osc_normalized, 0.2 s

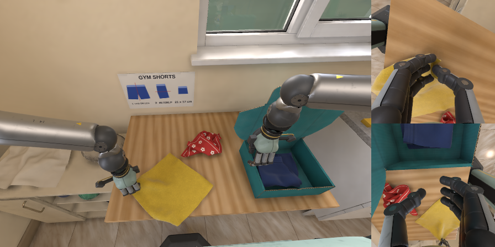R 417 -292 185, 0 0 -100, -100 -2 0, 27, tips 0 -23 144, 23 21 146, 0 22 146, -23 21 146. L 378 204 59, 0 0 -100, 95 32 0, 2, tips 0 7 143, 23 -3 144, 0 -13 148, -23 -4 144. Base. Camera 132 -7 715, 66 -4 -75, -6 -100 0

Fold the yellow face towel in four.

[0.057, 0.201, -0.007, 0.002, -0.001, 0.084, 0.57, 0.000, 0.000, 0.000, 0.000, 0.000, 0.000, 0.000, 0.000, 0.000, 0.000, 0.000, 0.000, 0.002, 0.001, -0.001, 0.000, 0.000, 0.000, 1.00, 0.000, 0.000, 0.000, 0.000, 0.000, 0.000, 0.000, 0.000, 0.000, 0.000, 0.000, 0.000, 0.000, 0.000, 0.000]
